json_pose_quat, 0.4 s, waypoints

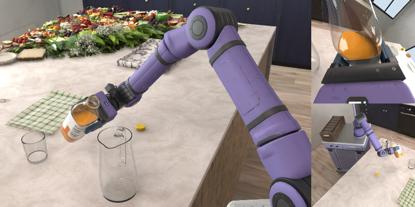R 775 -488 206, 77 63 -11, 53 -54 65, 73. Camera 569 497 792, -2 -88 -48, -100 4 -2
{"arm": {"position": [0.775, -0.488, 0.206], "rotation": [0.011, 0.570, 0.481, 0.666], "gripper": 0.073}}

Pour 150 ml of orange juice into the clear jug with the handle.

{"arm": {"position": [0.769, -0.482, 0.217], "rotation": [0.099, 0.508, 0.533, 0.669], "gripper": 0.070}}
